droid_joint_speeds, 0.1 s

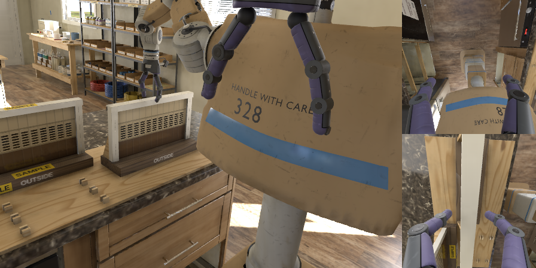R joints 51 135 -112 66 -49 43 -59, -188 -722 282, -1 -1 -100, -1 100 -1, 63, tips 0 -41 146, 0 39 147. L joints 153 2 -104 92 -75 62 -89, 276 64 524, 0 0 -100, 0 -100 0, 126, tips 0 75 146, 0 -74 147. Torso joints 735. Base. Camera 569 246 614, -69 -62 -37, -69 72 8

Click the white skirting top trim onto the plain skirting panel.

[-0.43, 0.41, 0.37, 0.37, -0.15, 0.17, -0.02, 0.29, 0.000, 0.000, 0.000, 0.000, 0.000, 0.000, 0.00, 0.01, 0.00, 0.01, 0.00, 0.00, 0.00, 0.00, 0.000, 0.000, 0.000, 0.000, 0.000, 0.000, 0.000, 0.000, 0.000, 0.00]
